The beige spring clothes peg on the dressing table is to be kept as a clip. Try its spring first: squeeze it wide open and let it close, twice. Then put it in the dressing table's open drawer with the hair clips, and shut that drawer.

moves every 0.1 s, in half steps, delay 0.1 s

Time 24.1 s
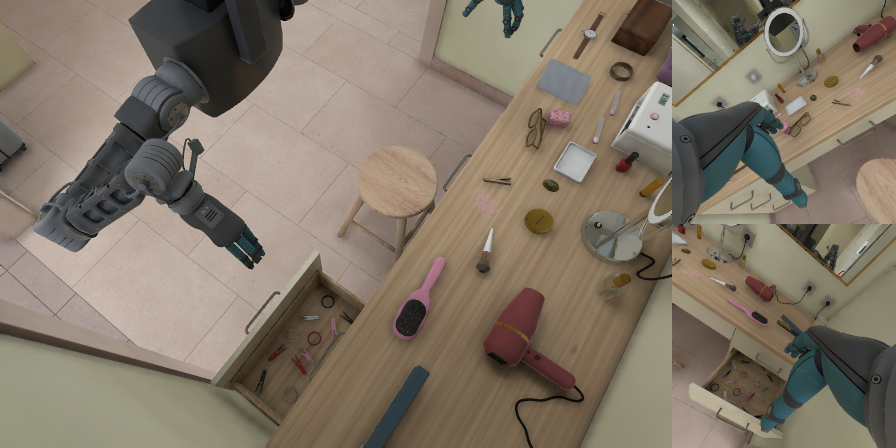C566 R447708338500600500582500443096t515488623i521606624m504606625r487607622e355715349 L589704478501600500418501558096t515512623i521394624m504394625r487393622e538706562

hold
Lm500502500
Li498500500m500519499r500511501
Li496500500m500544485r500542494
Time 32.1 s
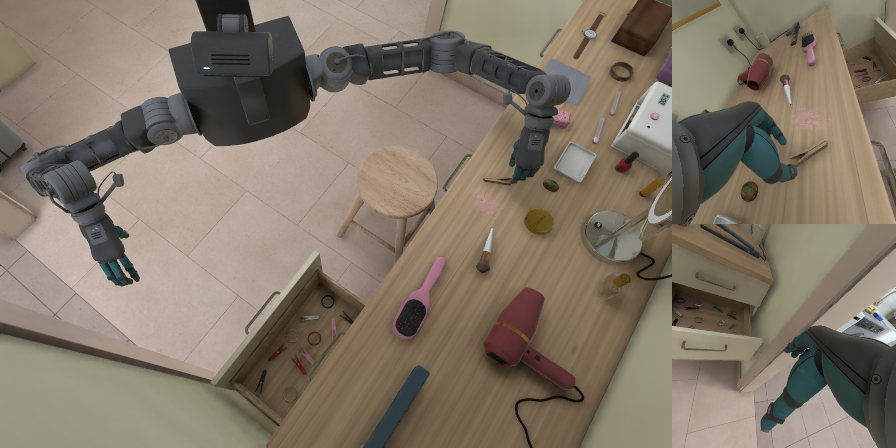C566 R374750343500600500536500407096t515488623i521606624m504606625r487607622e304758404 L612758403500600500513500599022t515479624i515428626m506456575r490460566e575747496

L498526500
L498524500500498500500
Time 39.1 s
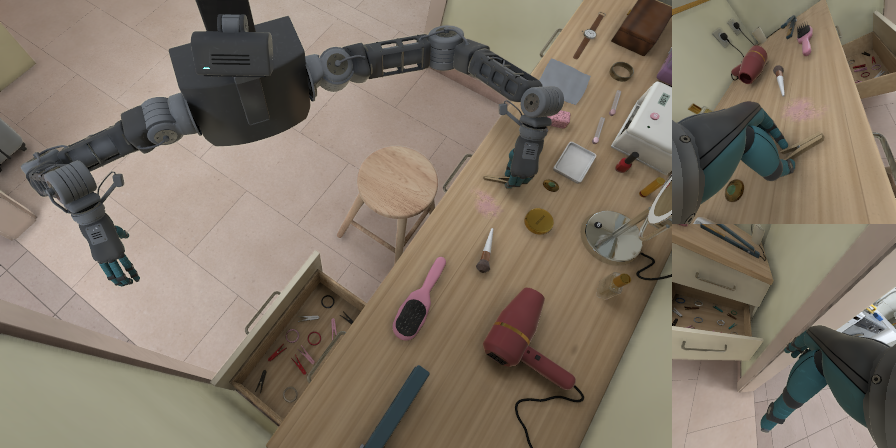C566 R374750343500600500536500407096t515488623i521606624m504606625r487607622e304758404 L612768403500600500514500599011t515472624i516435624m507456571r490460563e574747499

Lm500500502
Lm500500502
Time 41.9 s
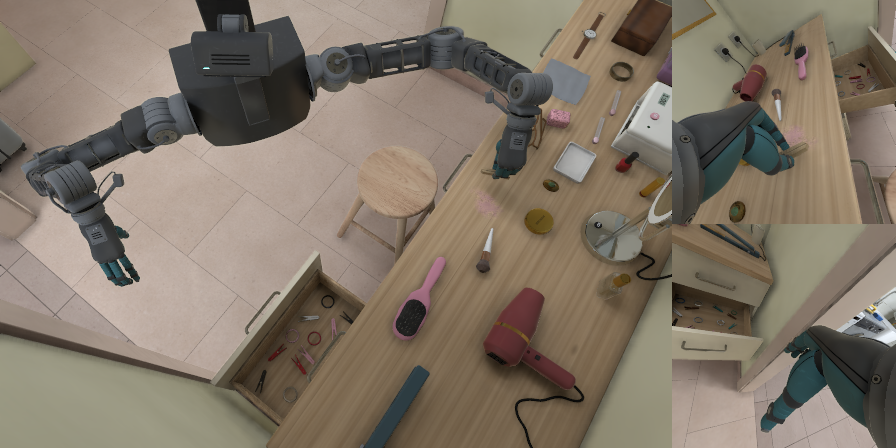C566 R374750343500600500536500407096t515488623i521606624m504606625r487607622e304758404 L599754401500600500514500599001t515465624i517441626m507456566r490459558e574746499

Lm500499498r500499498
hold
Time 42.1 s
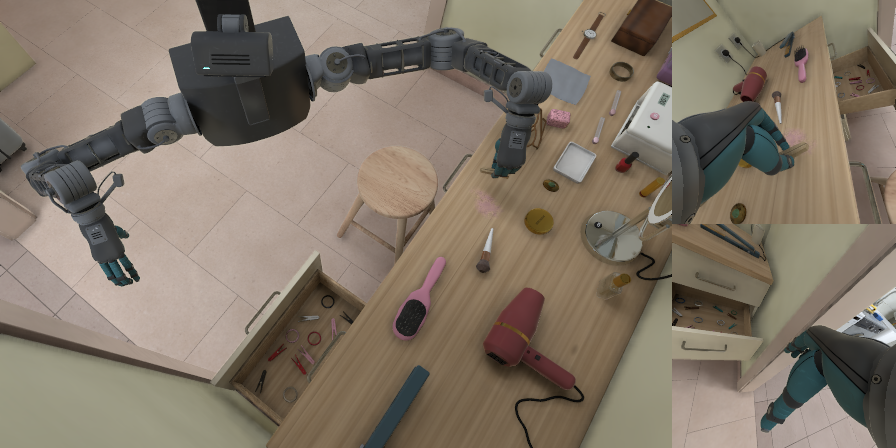C566 R374750343500600500536500407096t515488623i521606624m504606625r487607622e304758404 L598753401500600500514500599001t515465624i517441626m507456565r490458557e574747498

hold
L489502495
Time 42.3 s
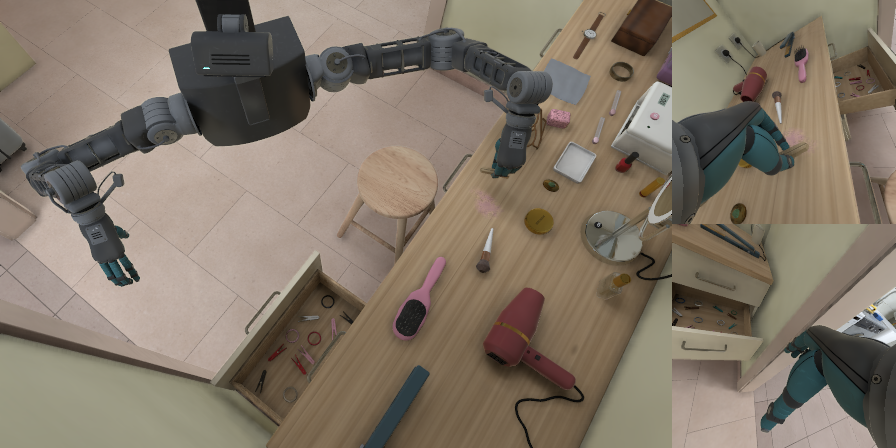C566 R374750343500600500536500407096t515488623i521606624m504606625r487607622e304758404 L598753401500600500514500599002t515465624i517441626m507455564r490458556e574747498

L472504490
L449506479
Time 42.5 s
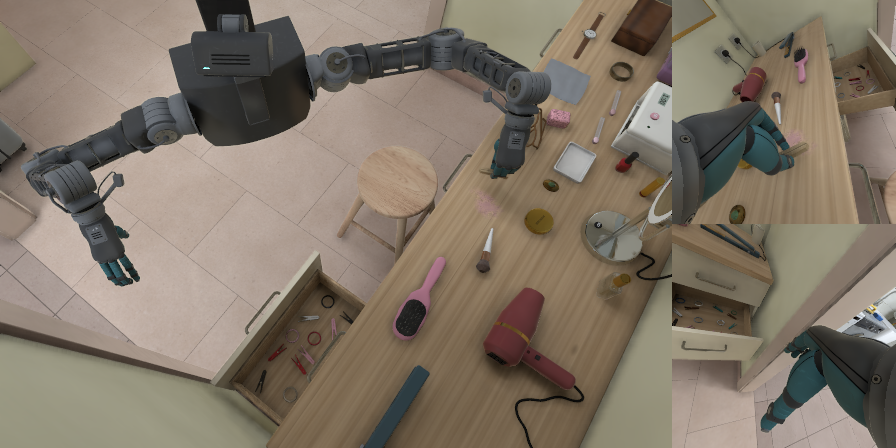C566 R374750343500600500536500407096t515488623i521606624m504606625r487607622e304758404 L597753400500600500514500599002t515465624i517441626m507455564r490458556e574747498

L427508470
L410510464
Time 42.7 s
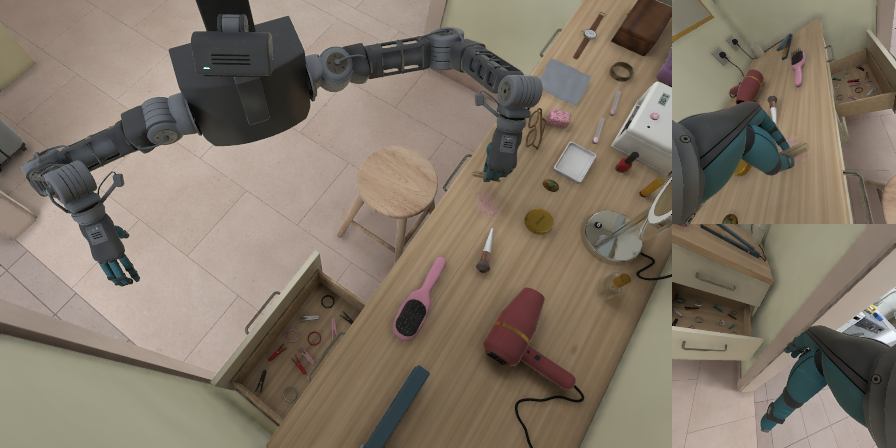C566 R374750343500600500536500407096t515488623i521606624m504606625r487607622e304758404 L591754398500600500513500599002t515465624i517441626m507455564r490458556e574747498

L402512461
L399512460e507506475
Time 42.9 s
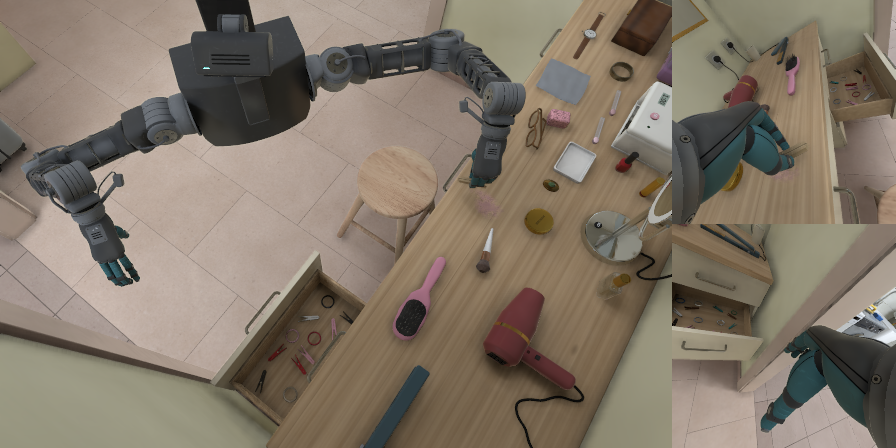C566 R374750343500600500536500407096t515488623i521606624m504606625r487607622e304758404 L581755394500600500513500599002t515465624i517441626m507455564r490458556e574747497

L397512458e505506467
L397512460e506510459
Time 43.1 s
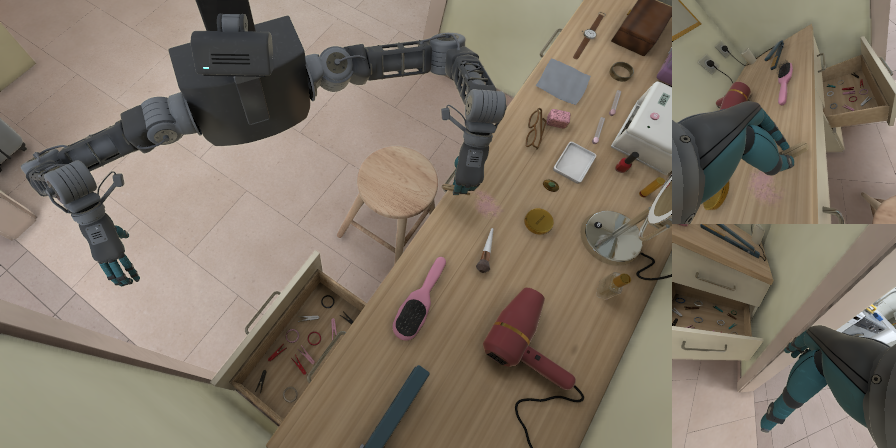C566 R374750343500600500536500407096t515488623i521606624m504606625r487607622e304757404 L570756390500600500513500599002t515465624i517441626m507455564r490458556e575748494

L399512460t503485495m500500499r500499500e505516449
L399512460e504518439
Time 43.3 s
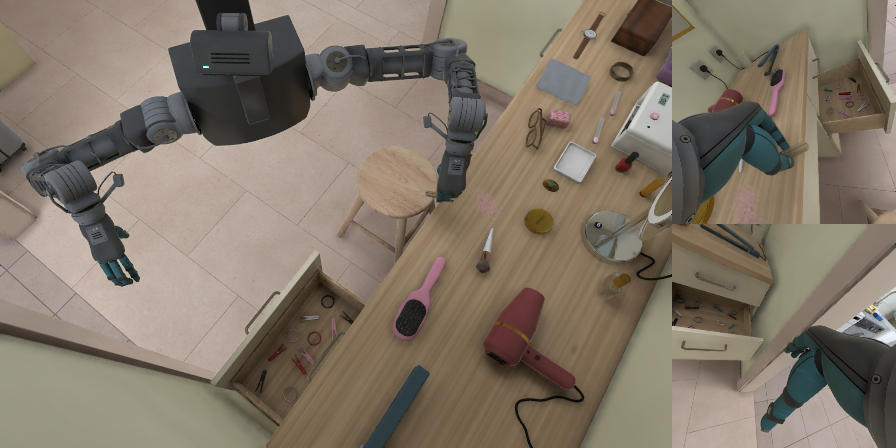C566 R374751343500600500536500407096t515488623i521606624m504606625r487607622e305757404 L560757385500600500513500599002t515465624i517441626m507455564r490458556e576749490

L401514457e500516431
L403522455e495518424
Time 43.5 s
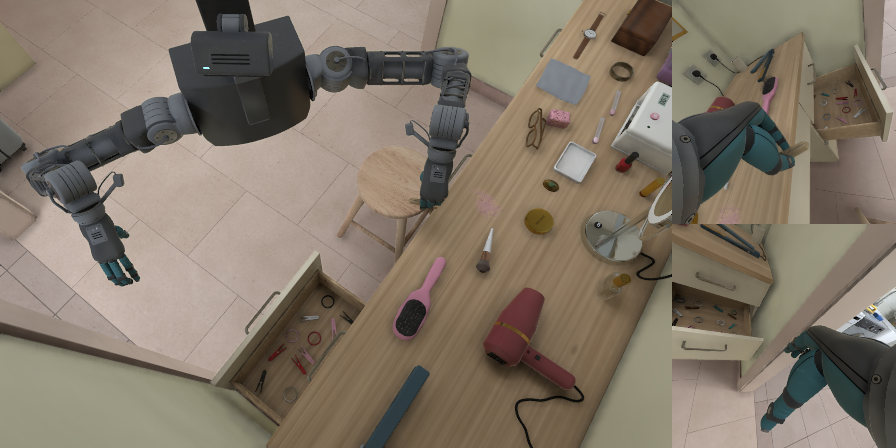C566 R374750343500600500536500407096t515488623i521606624m504606625r487607622e304757404 L549759381500600500513500599002t516466625i517441626m507455563r490457556e576751484

L406528451e493520424
L412536448e487520419
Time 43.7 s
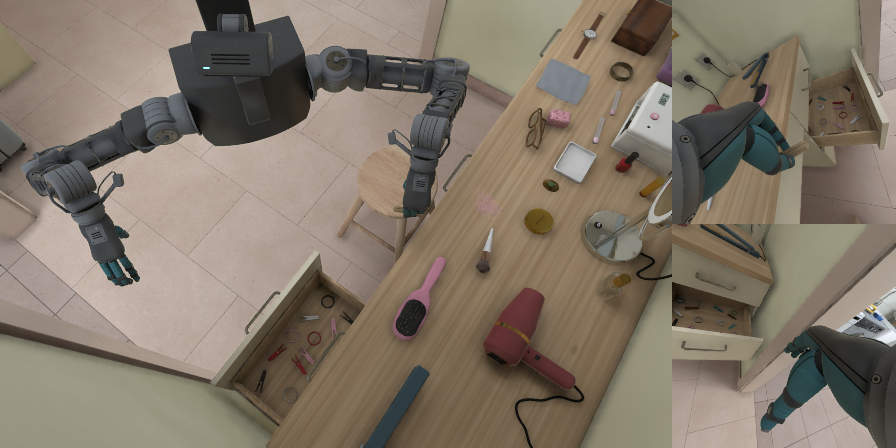C566 R374750343500600500535500407096t515488623i521606624m504606625r487607622e304757404 L539761376500600500513500599002t516466625i517441626m507455563r490457556e576753476

L416542445500498500500e482522418
L421548442e479522422
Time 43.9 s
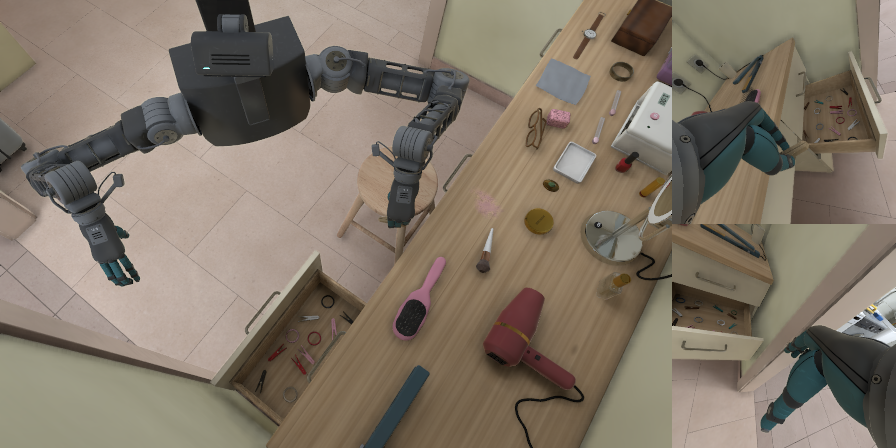C566 R374750343500600500536500407096t515488623i521606624m504606625r487607622e304758404 L530765370500600500513500599002t516466625i517441626m507455563r490457556e575755468

L427556442
L433562441
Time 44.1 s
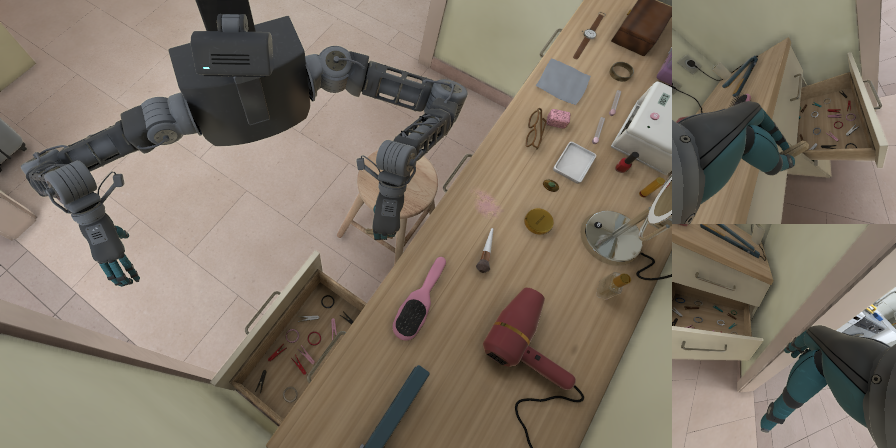C566 R374750343500600500536500407096t515488623i521606624m504606625r487607622e304757404 L522770364500600500512500599002t516466625i517441626m507455563r490457556e573757459

L437566440
L441566438
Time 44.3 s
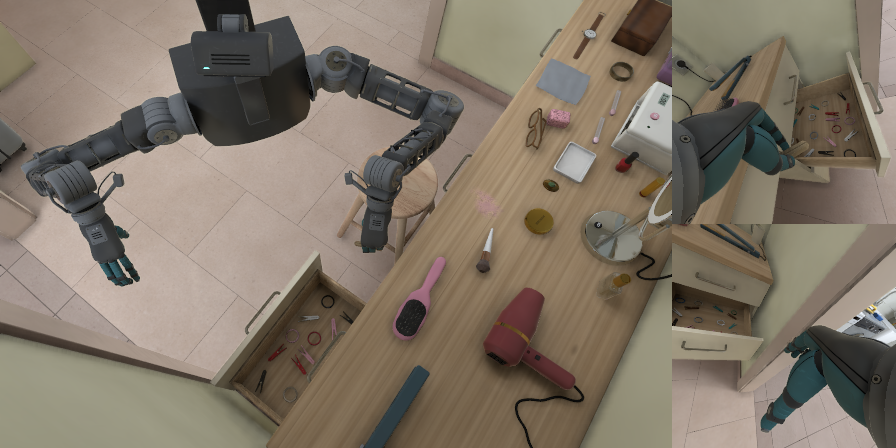C566 R374750343500600500536500407096t515488623i521606624m504606625r487607622e304757404 L515777358500600500512500599002t516466625i517441626m507455563r490457556e570761452

L441566438
L441568438
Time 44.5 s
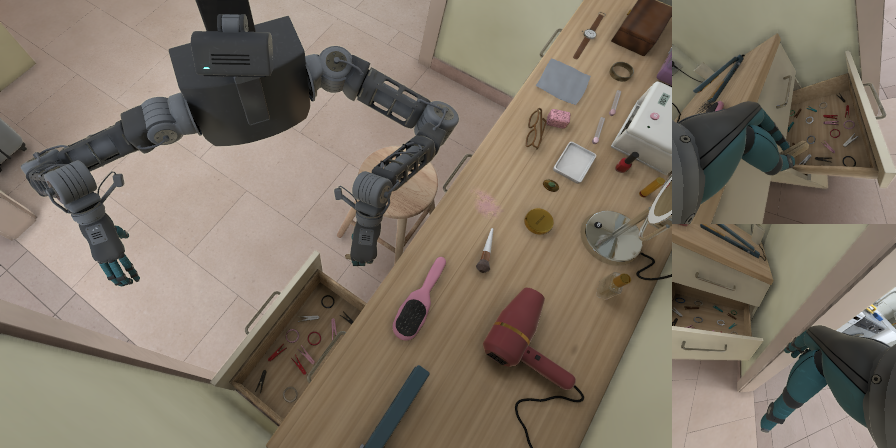C566 R374750343500600500535500407096t515488623i521606624m504606625r487607622e304757404 L509784351500600500512500599002t516465625i517441626m507455563r490457556e566764445

L441568438
L441566438
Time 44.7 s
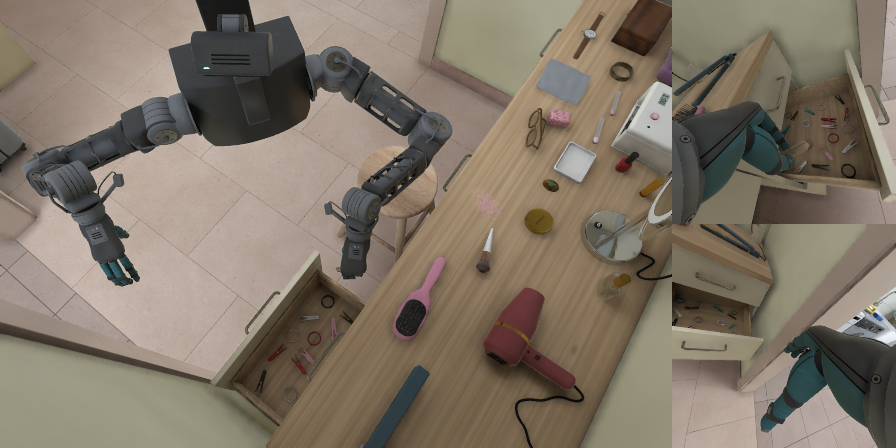C566 R374750343500600500536500407096t515488623i521606624m504606625r487607622e304757404 L502791344500600500512500599002t516465625i517441626m507455563r490457556e562767439

L441566440e450520446
L441568440
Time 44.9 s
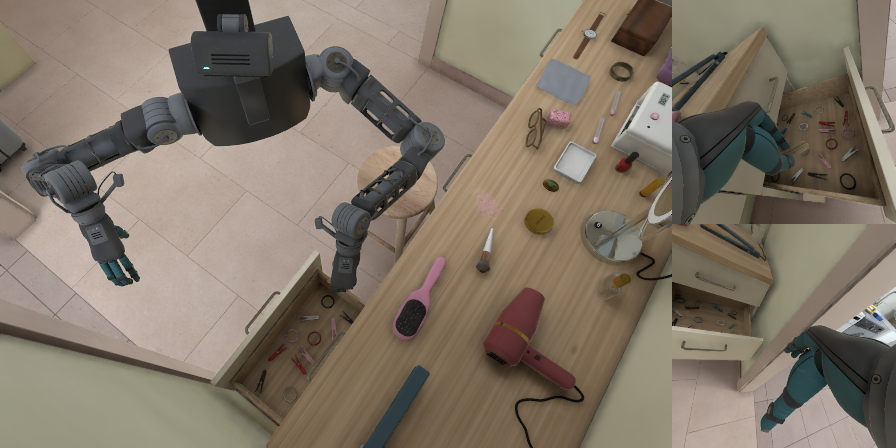C566 R374750343500600500535500407096t515488623i521606624m504606625r487607622e304757404 L496798337500600500512500599002t516465625i517441626m507455563r490457556e556770433

L445570439
L451576440
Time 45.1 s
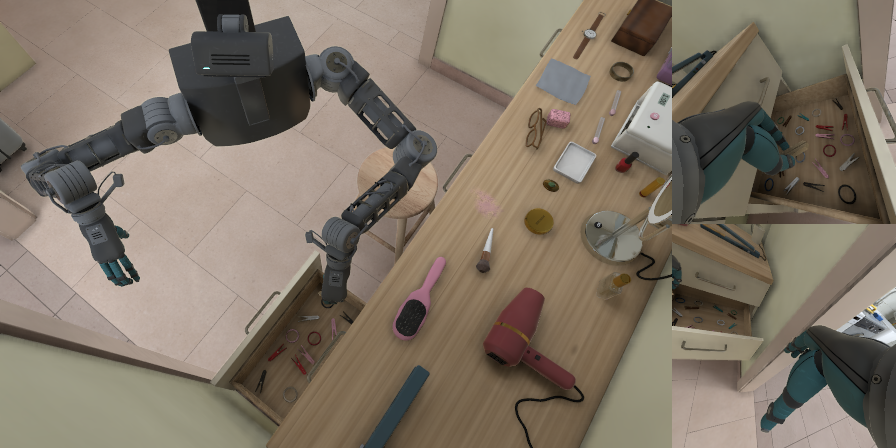C566 R374750343500600500535500407096t515488623i521606624m504606625r487607622e304757404 L490805331500600500512500599002t516465625i517441626m507455563r490457556e551772427

L459580441
L470586444500498498500
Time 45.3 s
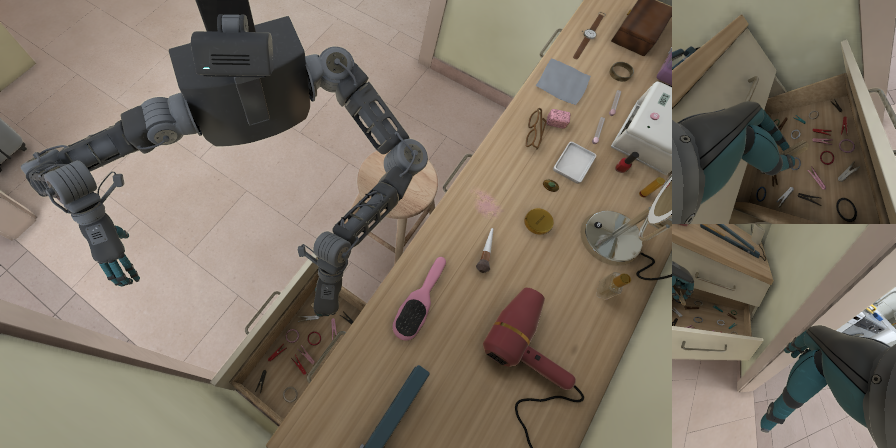C566 R374750343500600500535500407096t515488623i521606624m504606625r487607622e304757404 L485813325500600500512500599002t516465625i517441626m507455563r490457556e545775422

L483594448500496498500
L493598452498496500500e451526483
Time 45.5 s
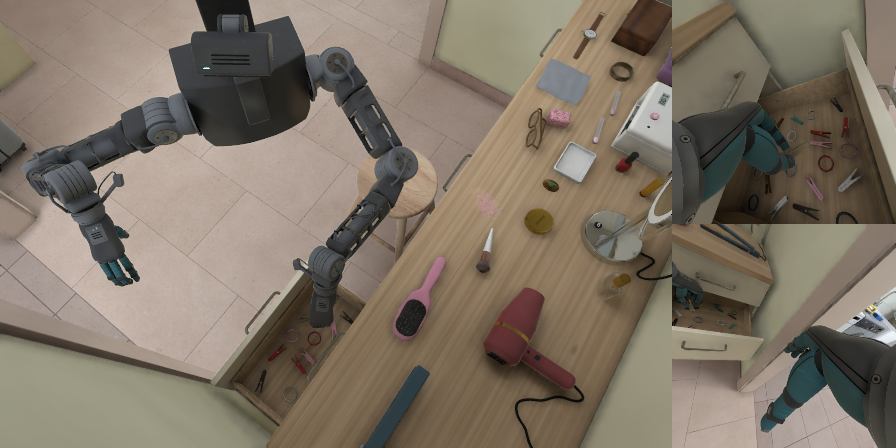C566 R374750343500600500536500407096t515488623i521606624m504606625r487607622e304757404 L482823319500600501512499599002t516465625i517441626m507455563r490457556e538778419

L504600457498496500500e454524486
L510600458498496500500e450524487
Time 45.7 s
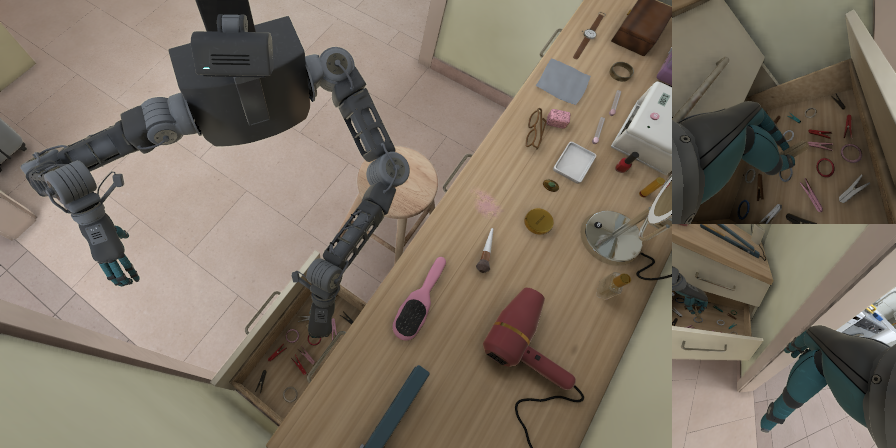C566 R374750343500600500535500407096t515488623i521606624m504606625r487607622e304757404 L481833314500600501510499599002t516465625i517441626m507455563r490457556e532781417

L513600462498496500500
L512596470498496500500
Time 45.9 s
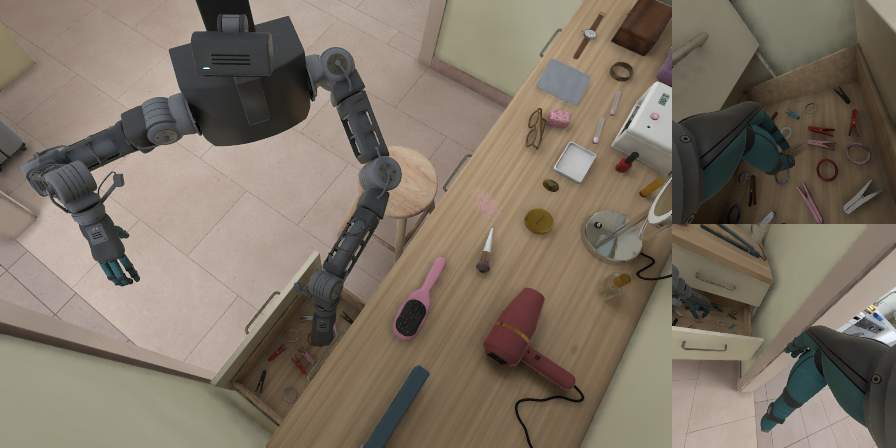C566 R374750343500600500536500407096t515488623i521606624m504606625r487607622e304757404 L482844309500600501509499600002t516465625i517441626m507455563r490457556e527784415

L509586479
L507566489
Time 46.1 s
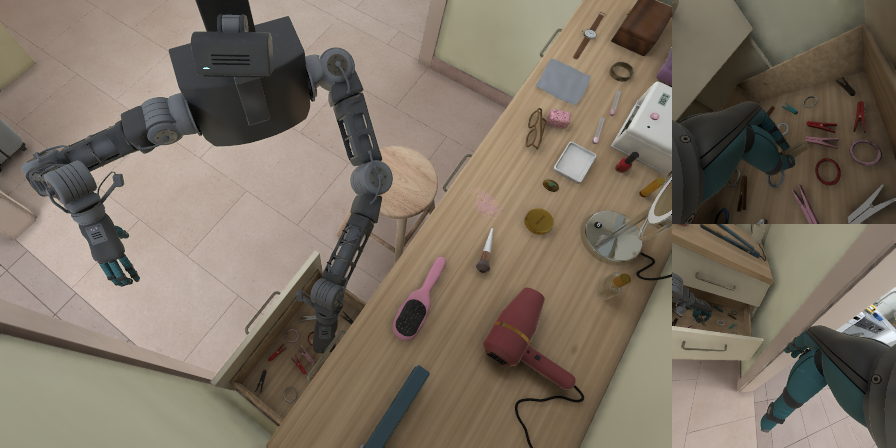C566 R374750343500600500535500407096t515488623i521606624m504606625r487607622e304757404 L483854307500600500508500600002t516465625i517441626m507455563r490457556e521786414

L503540495
L504518497
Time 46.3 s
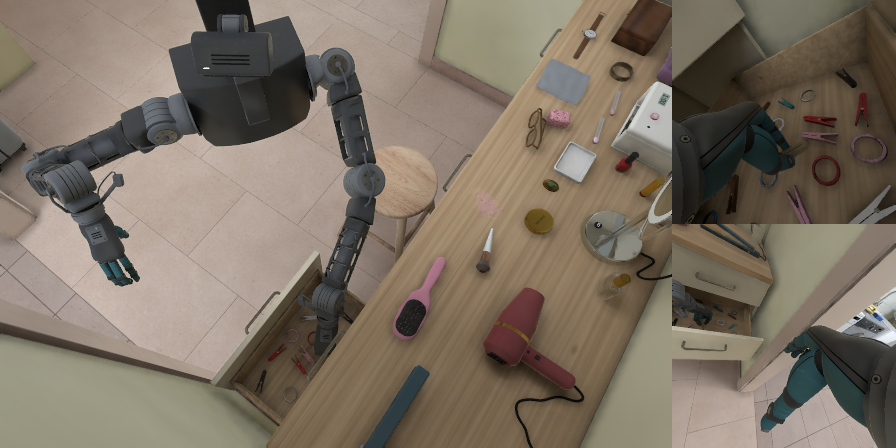C566 R374750343500600500535500407096t515488623i521606624m504606625r487607622e304757404 L484860306500600500508500600002t516466625i517441626m507455563r490457556e516788413

L502506500
hold
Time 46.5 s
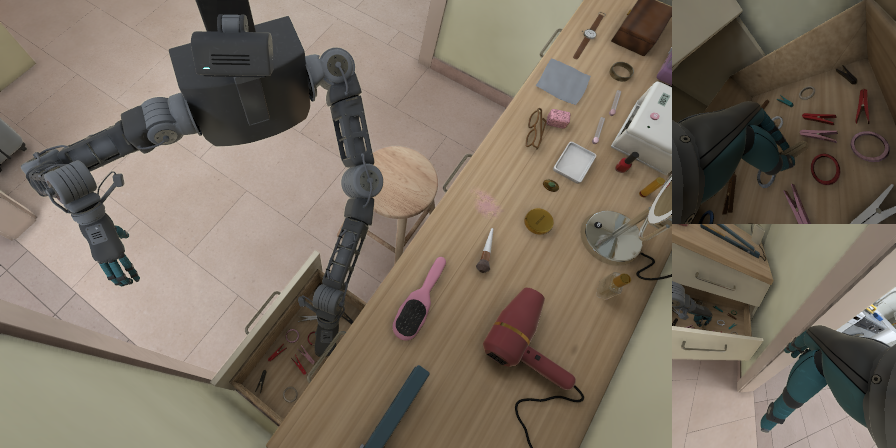C566 R374750343500600500536500407096t515488623i521606624m504606625r487607622e304757404 L484861305500600500508500600002t516466625i517441626m507455563r490457556e514789413

hold
L501506496
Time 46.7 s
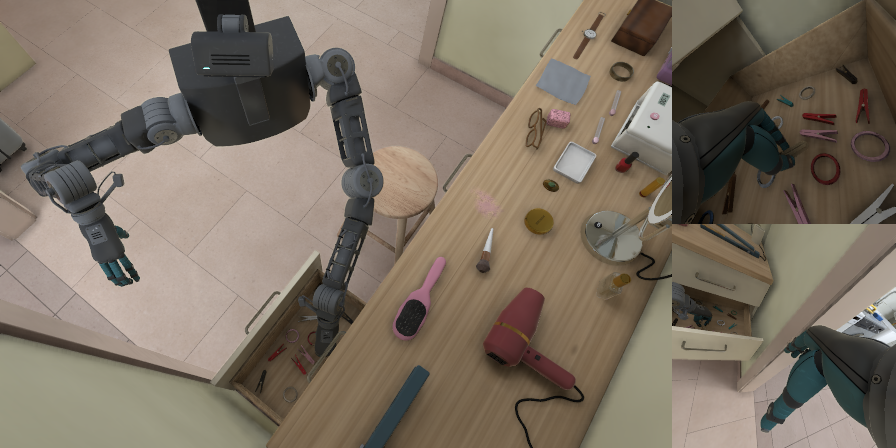C566 R374750343500600500536500407096t515488623i521606624m504606625r487607622e304758404 L484861306500600500508500600002t516466625i517441626m507455563r490457556e514789413

L501516494
L501526492
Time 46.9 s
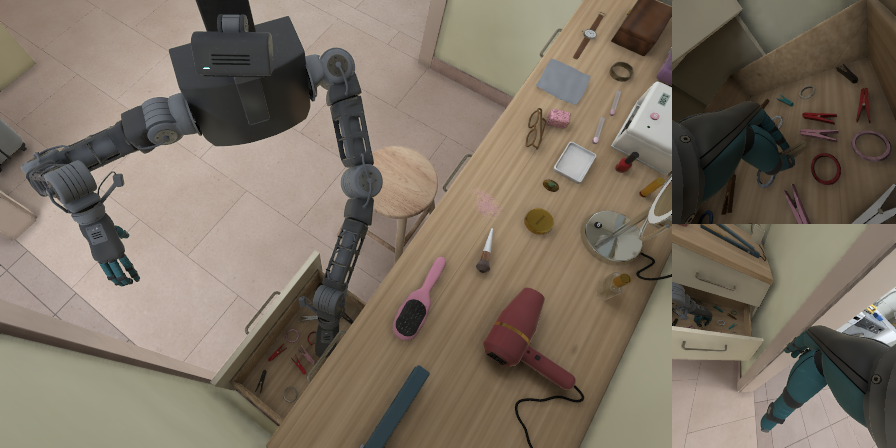C566 R374750343500600500536500407096t515488623i521606624m504606625r487607622e304758404 L484862305500600500508500600002t516466625i517441626m507455563r490457556e514789413

L501534492
L501532494e458490488
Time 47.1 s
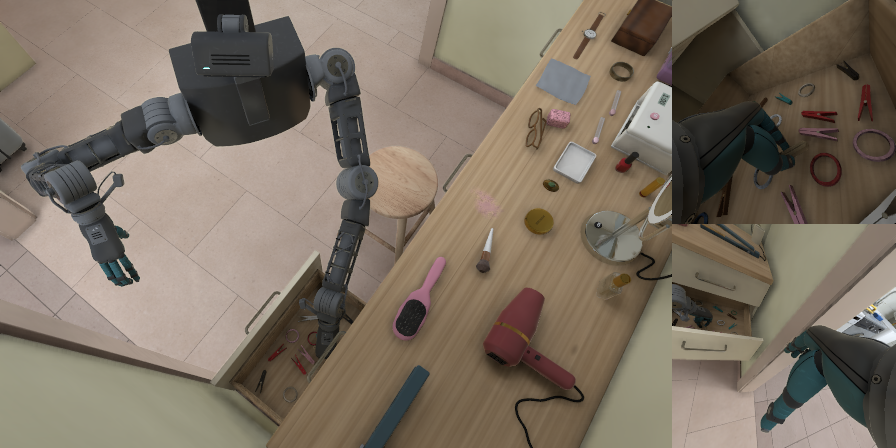C566 R374750343500600500536500407096t515488623i521606624m504606625r487607622e304758404 L484865304500600500508500600002t516466625i517441626m507455563r490457556e510789412

L501528496e464490489
L504520497e469494492
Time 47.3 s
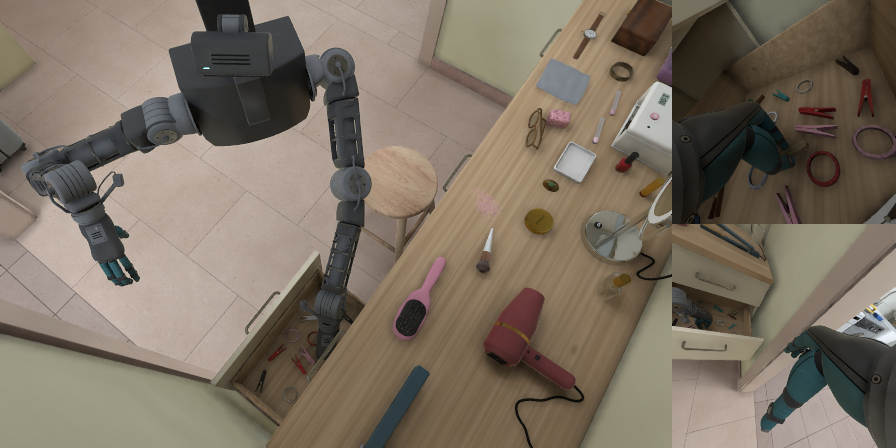C566 R374750343500600500535500407096t515488623i521606624m504606625r487607622e304757404 L484869304500600500508500600002t516466625i517441626m507455563r490457556e506788411

L502518500
hold
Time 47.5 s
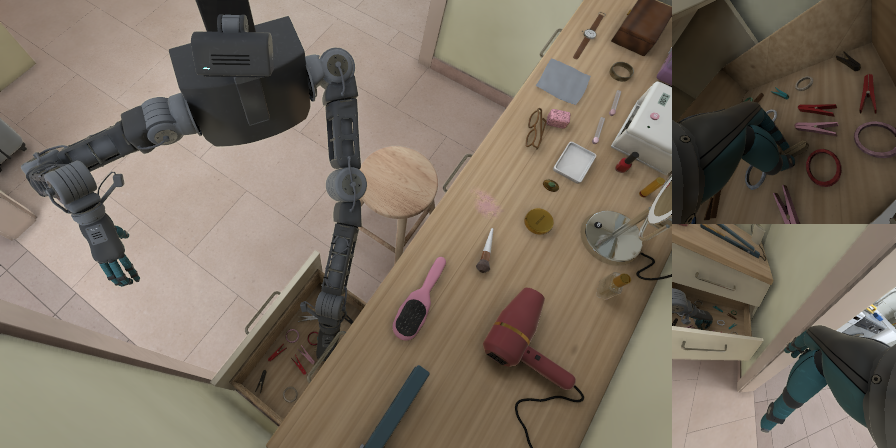C566 R374750343500600500536500407096t515488623i521606624m504606625r487607622e304758404 L485871304500600500508500600002t516466625i517441626m507455563r490457556e502787410

L498506502t503484495i501513496
hold
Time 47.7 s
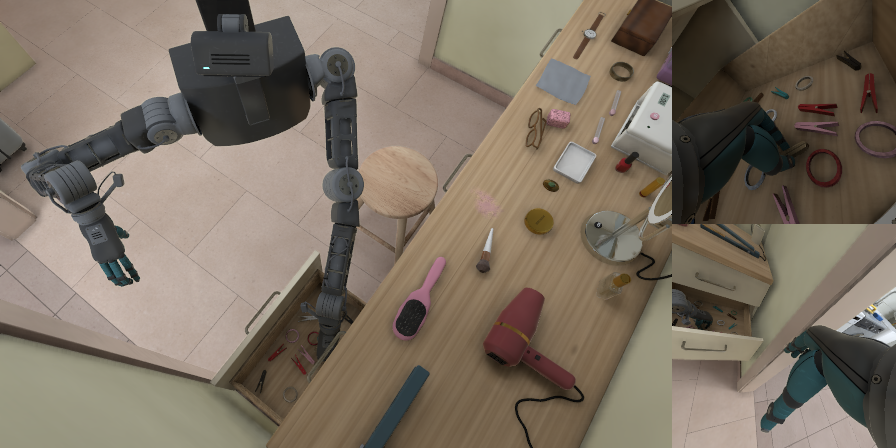C566 R374750343500600500536500407096t515488623i521606624m504606625r487607622e304757404 L485871303500600500508500600002t516466625i517442625m507455563r490457556e500787409

hold
L501504504t502488496i502510497
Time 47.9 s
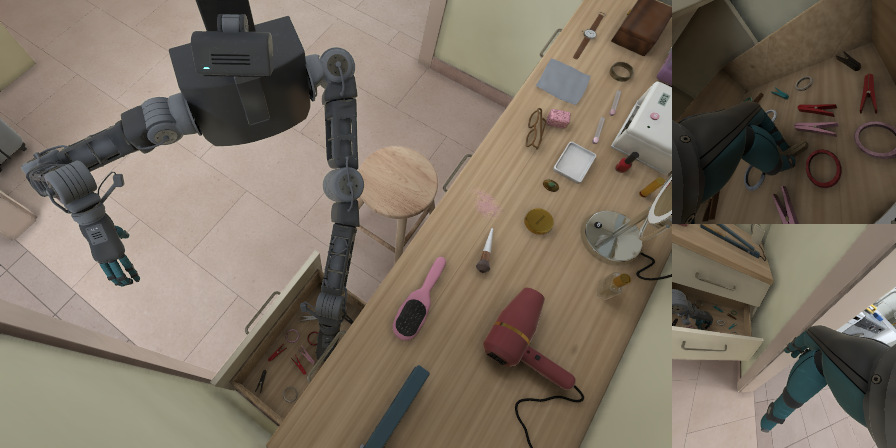C566 R374750343500600500536500407096t515488623i521606624m504606625r487607622e305758404 L484871303500600500508500600002t517466625i516442626m507455563r490457556e500787409

L501500504t500496499i500503499
Lt499501500i500499500
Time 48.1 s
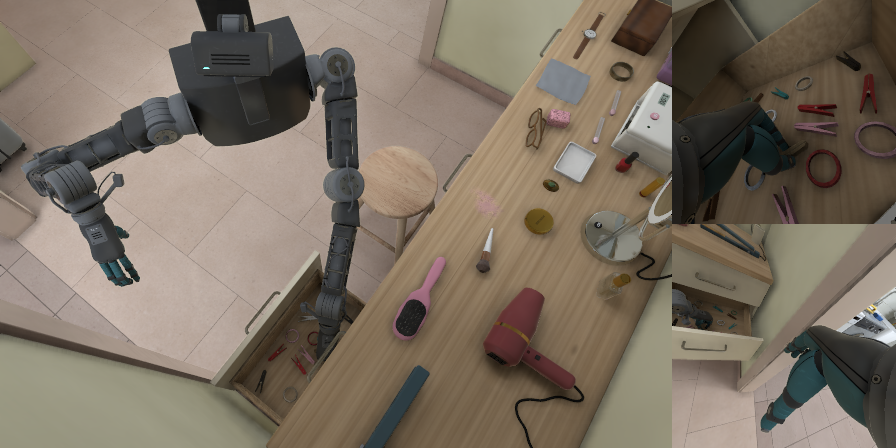C566 R374750343500600500536500407096t515488623i521606624m504606625r487607622e304758404 L484871303500600500508500600003t517466625i516442626m507455563r490457556e501787409

L500500502t499503500i499497500
Lt500505500i500495500
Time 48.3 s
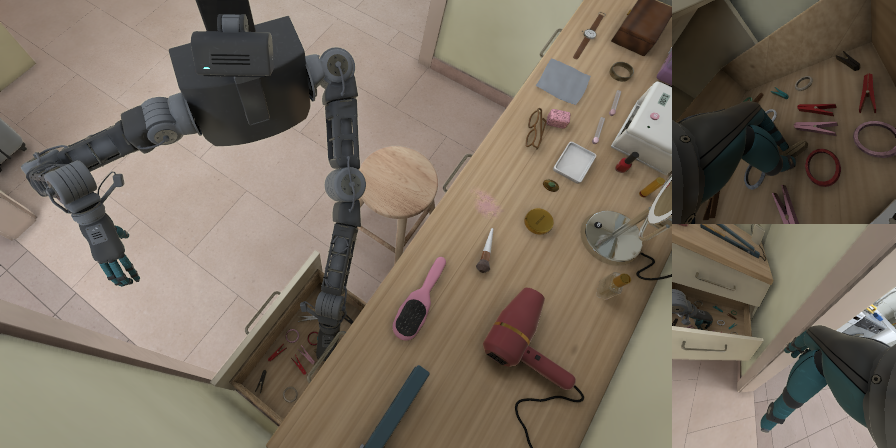C566 R374750343500600500536500407096t515488623i521606624m504606625r487607622e304758404 L484871304500600500508500600005t517468625i516440626m507455563r490457556e502787410

Lt499510499i499489499m500501505r500502504
Lt499507499i500488499m500501504r500503506
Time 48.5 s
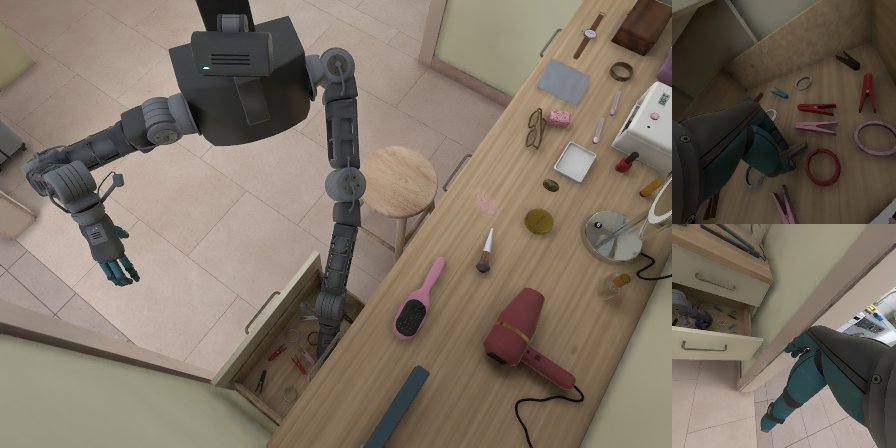C566 R374750343500600500536500407096t515488623i521606624m504606625r487607622e304758404 L484871304500600500508500600009t516471625i516438626m507455563r490457556e502787410

Lt499504500i500492500m500501508r500502507
L500498500i500499500m499500506r500501506
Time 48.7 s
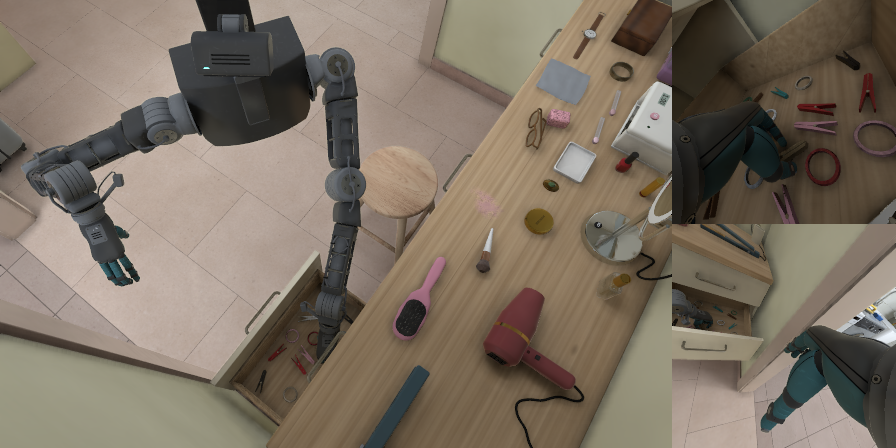C566 R374750343500600500536500407096t515488623i521606624m504606625r487607622e304758404 L484871304500600500508500600018t516476624i515429625m507456567r490459560e502787410

L500486500m499500506r500500504
L500470500i500502500
